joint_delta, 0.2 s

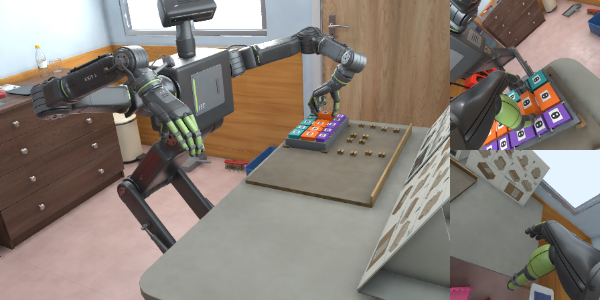R joints 34 107 -8 110 102 -74 18, 377 -441 251, 0 0 -100, 100 0 0, 96, tips 15 -12 123, 21 106 124, 4 106 125, -13 107 122, -28 104 102. L joints 104 51 -107 89 125 -110 -134, 393 292 79, 1 -1 -100, 99 10 1, 45, tips 15 -17 124, 24 -77 125, 6 -77 125, -10 -43 56, -22 -42 50. Torso joints 339. Camera 1075 -1122 658, -58 70 -41, 79 60 -10

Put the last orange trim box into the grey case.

L493501500501494506497485t500493499i500504500m500504500r500500500l501501500
